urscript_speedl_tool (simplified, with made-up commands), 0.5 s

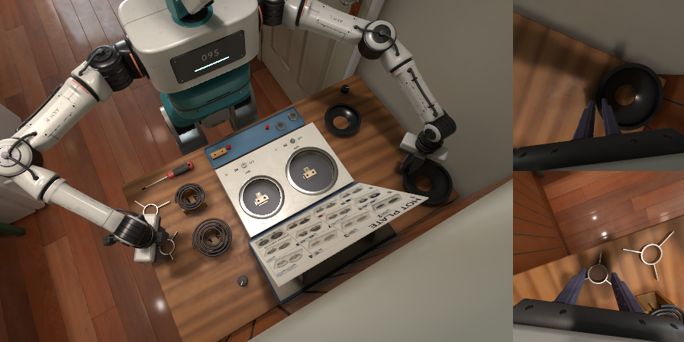R -317 989 141, 0 100 0, -1 0 100, 60. L 518 989 406, 9 99 -5, 85 -10 -52, 17. Base. Camera 1809, -1 93 38, 100 1 0

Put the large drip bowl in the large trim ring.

right: speedl(in_tool([0.000, 0.000, 0.000, 0.00, 0.00, 0.00]), a=5)
right: rq_move(135)
left: speedl(in_tool([-0.001, 0.001, -0.030, 0.01, 0.00, 0.02]), a=5)
left: rq_move(255)
set_base([0.000, 0.000, 0.000])
